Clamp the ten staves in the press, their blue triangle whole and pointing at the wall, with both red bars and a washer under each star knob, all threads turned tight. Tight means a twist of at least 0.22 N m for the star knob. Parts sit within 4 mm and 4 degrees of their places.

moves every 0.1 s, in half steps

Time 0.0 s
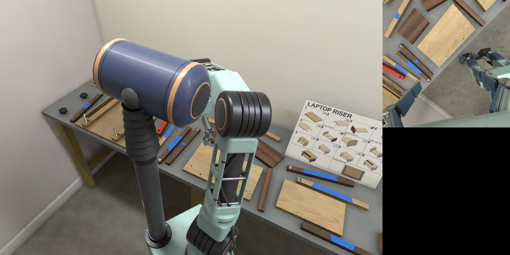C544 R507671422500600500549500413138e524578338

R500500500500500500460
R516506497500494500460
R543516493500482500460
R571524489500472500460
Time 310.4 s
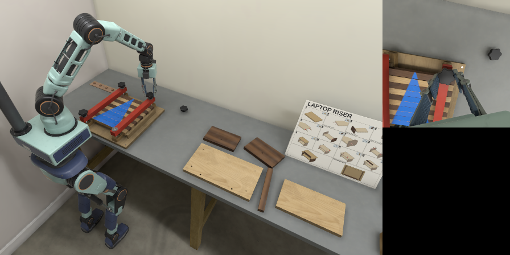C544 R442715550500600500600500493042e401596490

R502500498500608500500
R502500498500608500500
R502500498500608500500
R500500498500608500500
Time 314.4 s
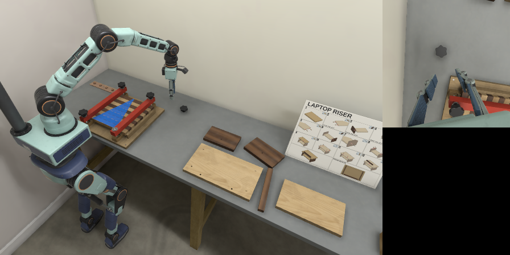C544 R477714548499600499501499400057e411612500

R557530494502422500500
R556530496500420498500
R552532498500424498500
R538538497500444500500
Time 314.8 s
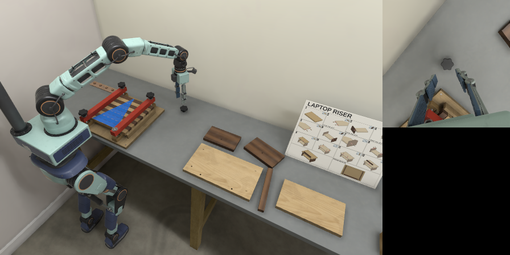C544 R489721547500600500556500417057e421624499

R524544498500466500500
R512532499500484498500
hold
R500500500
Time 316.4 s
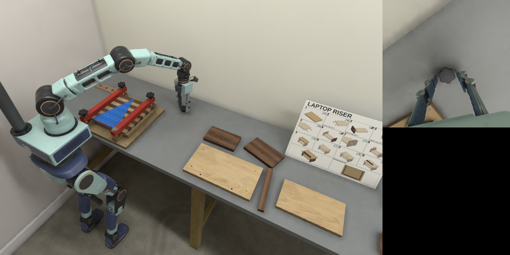C544 R492737547500600500569500428057e425635500

hold
R500500500
R500500500500500500475
hold
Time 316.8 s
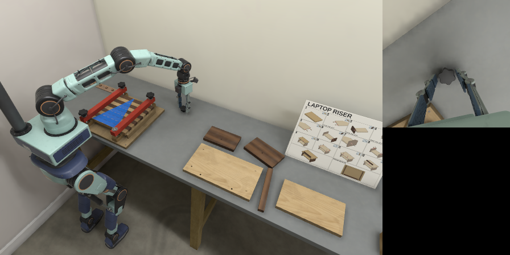C544 R492738547500600500569500428055e425636501

hold
hold
hold
hold
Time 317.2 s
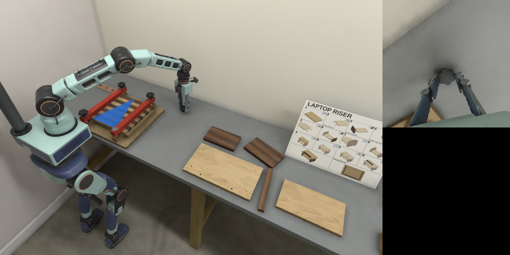C544 R492738547500600500569500428042e425636501

hold
hold
R500470500
R498440498500498500500
R481422485500480500500
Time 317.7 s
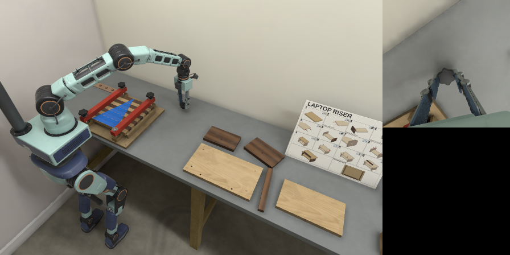C544 R492730547500600500571500429042e424632500

R460424471500460502500
R443442460500442502500e470410444
R429466451500428502500e471416436
R424482446500422502500
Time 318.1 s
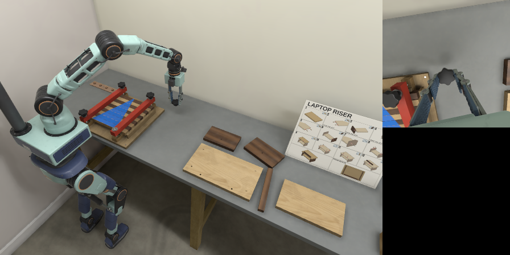C544 R481720539501600500592499462042e418613489

R422482446500420502500
R422482446498420502500
R424482446498420502500
R424482444498420504500
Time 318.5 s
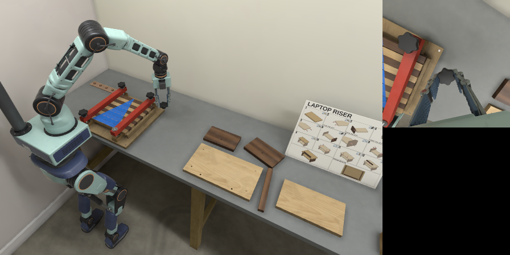C544 R464716527501600500598499521042e409599476

R422482444500420504500
R424482446500422502500
R424482446498422502500
R426482449498422502500e447466452
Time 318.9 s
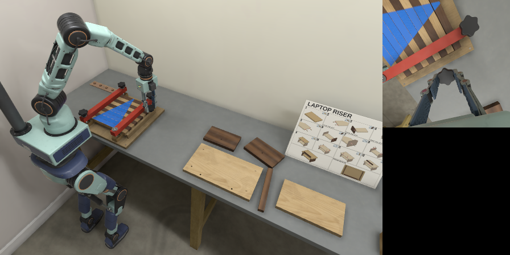C544 R445711514501600500563499578042e397588465

R426482447500420502500
R424482444500422504500
R426482449500424504500
R439486459498438502500
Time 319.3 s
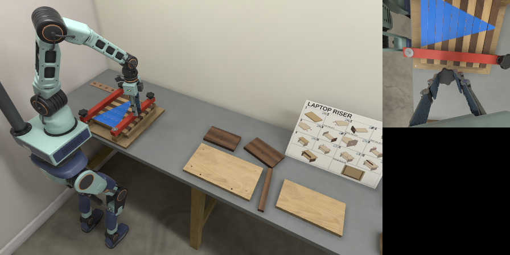C544 R429707502501600500510500599042e382581457

R454490469498452502500
R477494484500474502500
hold
R500500500
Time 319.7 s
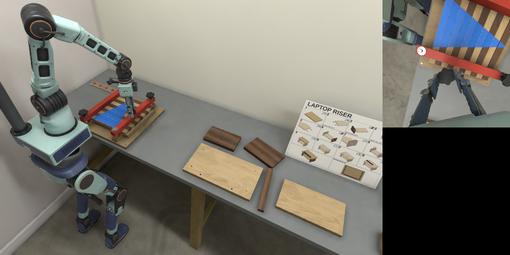C544 R425706499500600500494500600042e374578456

hold
R500500500500500500500 B499500500
B491504500
B477509500
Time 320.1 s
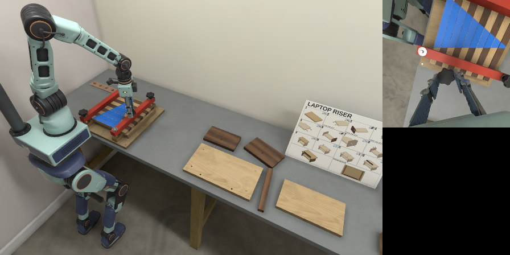C544 R423707497499600500494500600042e373578455

B463515499
B455518499
B454518499
B461515500
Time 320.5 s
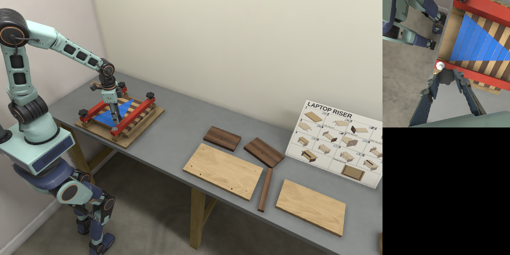C544 R408706486500600500494500600042e358578443

B475510500
B491504500
hold
hold
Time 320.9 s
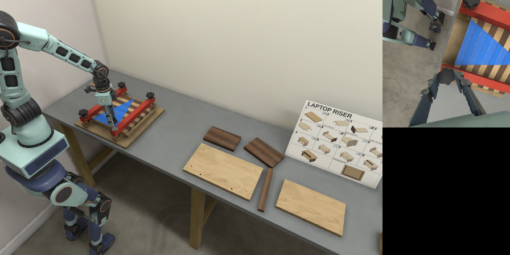C544 R403707481500600500494500600042e352578439

hold
hold
hold
R502512500
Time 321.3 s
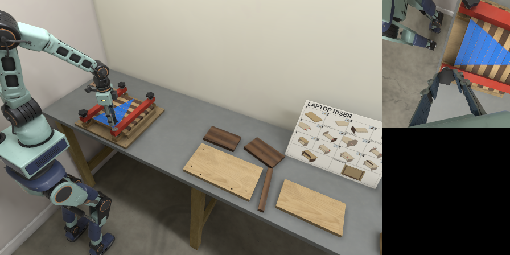C544 R403707482500600500494500600042e353578439

R502524500
R502520500
R500508500
R498502500
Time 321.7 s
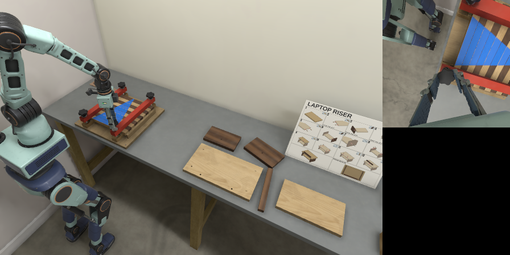C544 R403710482500600500494500600042e357580438

R500502500
hold
hold
hold
R500506500
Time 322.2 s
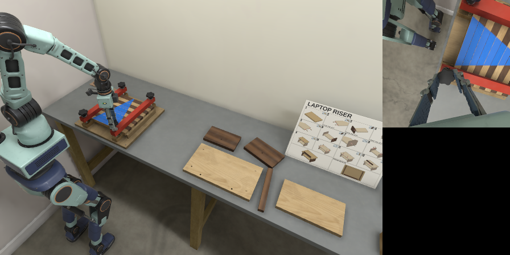C544 R404711482500600500494500600042e357580438

R500510500
R500512500
R500510500
R500510500
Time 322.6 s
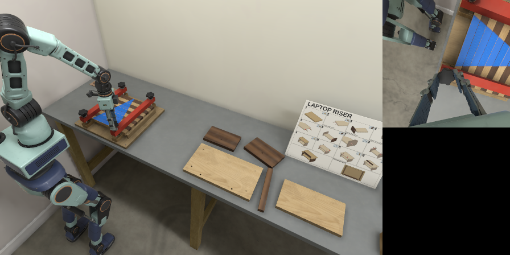C544 R403713482500600500494500600042e359581438

R500510500
hold
hold
R502502500500550500500
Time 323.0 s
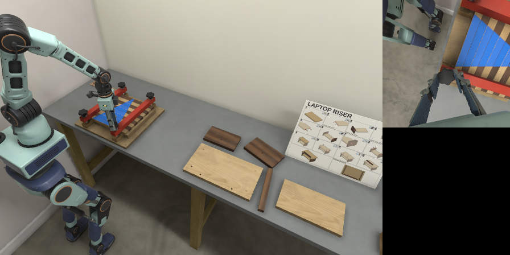C544 R403714481500600500498500600042e360581438

R502504500500598500500
R502504500500616500500
R502504500500618500500
R502504500500620500500
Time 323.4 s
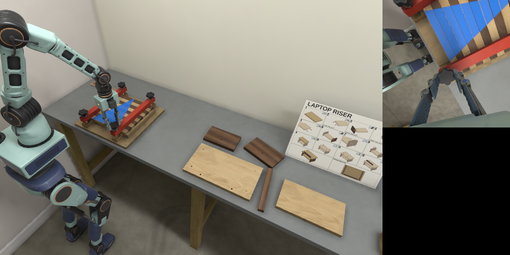C544 R403714481500600500575500566042e357580443

R502502500500620500500
R502504500498620500500
R502504500498620500500
R502504500500618500500
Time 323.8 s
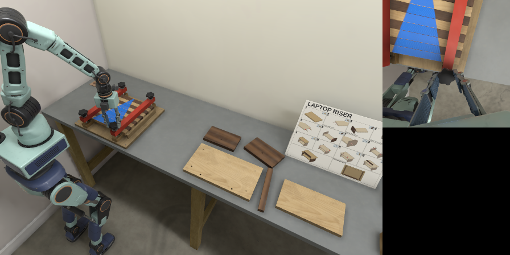C544 R403714481500600500599500483042e355579448

R502504498500620500500e497500510
R502504500498620500500
R502504500498620500500
R502504498500620500500
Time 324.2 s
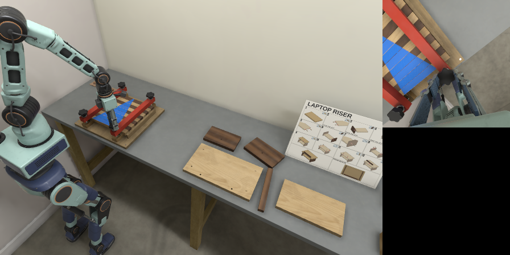C544 R404714481500600500550500413042e354579450

R502504498500620500500
R502504498498622500500
R502502500498618500500
R500502498500618500500
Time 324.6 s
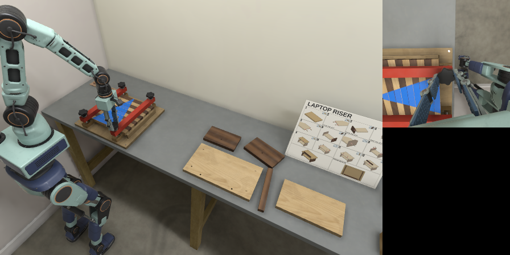C544 R404714481500600500463500407042e353578453

R500500498500620500500
R500500500498618500500e500500504
R500498500498620500500
R500496498500618500500
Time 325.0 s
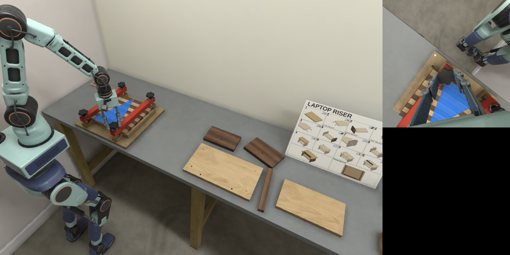C544 R403714481500600500404500471042e352578455

R500496500498616500500
R500494500498618500500
R500494500500612500500
R500492500500568500500
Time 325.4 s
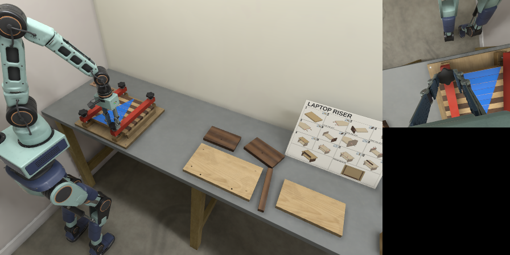C544 R403714481500600500413500550042e351578457

hold
R500492500500504500500
hold
R500500500
hold
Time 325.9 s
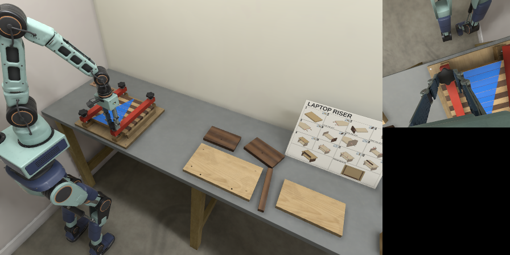C544 R403714481500600500416500554042e351578457

hold
hold
R498500500500500500515
hold
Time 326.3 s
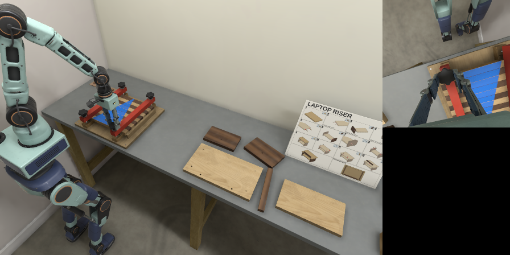C544 R403714481500600500416500554045e351578457

hold
R500500500
R500500500500496500500
R500498500500462500500
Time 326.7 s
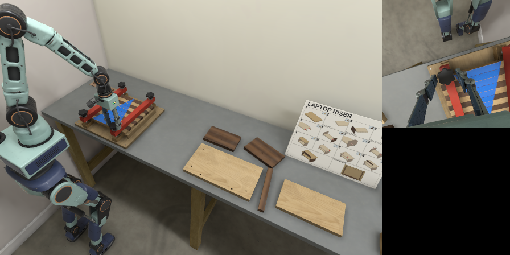C544 R403714482500600500413500549057e351578457

R502494498500416500500
R502496500500390500500
R502500500500386500500
R500500500500384500500
